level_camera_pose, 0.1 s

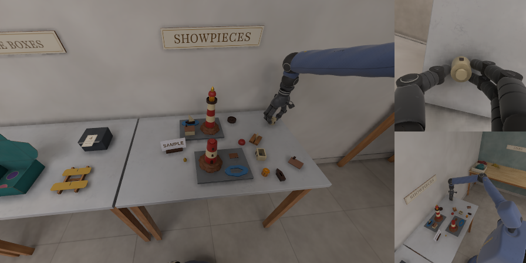R 484 617 758, 1 100 -1, -94 0 -34, 34, tips 0 -29 177, 15 28 178, -15 26 178. Base. Camera 650, 0 69 72, 100 0 0
R621654439501600499406500466034t500500500i500500500m500500500 B500500500

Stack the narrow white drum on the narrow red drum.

R621654439501600499406500466030t500504499i500497499
